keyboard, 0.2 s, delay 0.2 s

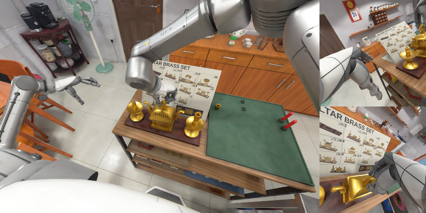R 22 439 386, 0 100 0, 85 0 53, 25, tips 15 27 134, 26 68 135, 7 67 136, -11 43 71. L -371 475 473, 44 89 12, -55 38 -75, 104, tips 9 10 133, 25 -112 135, 6 -113 135, -11 -113 131. Base. Camera 653, 0 78 63, 100 0 0

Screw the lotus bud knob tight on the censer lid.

R> f1 e4 x18 thumb 0 6 -1 index -1 -2 -1 middle -1 -4 -2 ring 0 0 -2
